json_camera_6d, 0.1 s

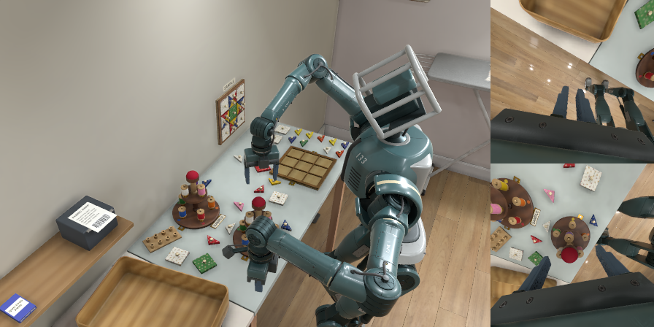R 56 51 1510, 1 79 62, 98 -12 13, 86. L 40 331 1195, 1 79 61, 23 -60 77, 15. Base. Camera 1241, -1 -79 -61
{"right": {"position": [0.056, 0.051, 1.510], "rotation": [-0.179, -0.604, 0.776, 0.984, -0.120, 0.134], "gripper": 0.086}, "left": {"position": [0.040, 0.331, 1.195], "rotation": [-0.973, -0.137, 0.187, 0.232, -0.597, 0.768], "gripper": 0.015}, "base": [0.000, 0.000, 0.000]}

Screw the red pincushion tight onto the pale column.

{"right": {"position": [0.065, 0.017, 1.533], "rotation": [-0.179, -0.606, 0.775, 0.984, -0.119, 0.134], "gripper": 0.090}, "left": {"position": [0.040, 0.331, 1.195], "rotation": [-0.973, -0.137, 0.187, 0.232, -0.597, 0.768], "gripper": 0.015}, "base": [0.000, 0.000, 0.000]}
